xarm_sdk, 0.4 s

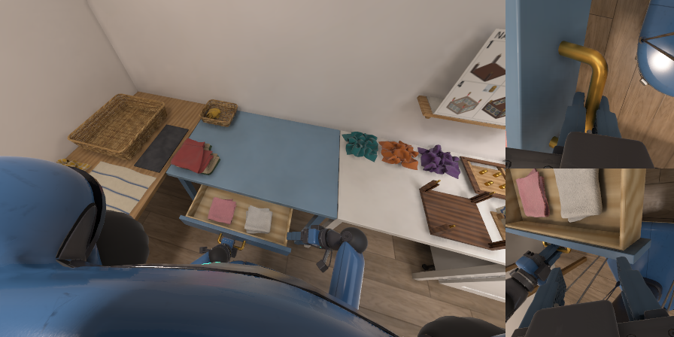R 307 -101 860, 4 62 -78, 11 -78 -61, 60. L 240 165 695, 38 0 -92, -92 0 -38, 14. Base. Camera 97 19 1610, 54 15 -83, 27 -96 0
right.set_servo_cartesian([307.3, -100.8, 859.9, -141.9, -5.6, 3.7])
right.set_gripper_position(546)
left.set_servo_cartesian([240.4, 164.7, 694.8, -157.6, 0.1, -90.1])
left.set_gripper_position(125)
base.move(0.0, 0.0, 0.0)

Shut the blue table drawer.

right.set_servo_cartesian([307.7, -100.7, 859.8, -141.9, -5.5, 3.7])
left.set_servo_cartesian([272.4, 163.9, 694.2, -152.6, 0.1, -90.1])
left.set_gripper_position(90)
base.move(0.3, 0.1, 0.0)
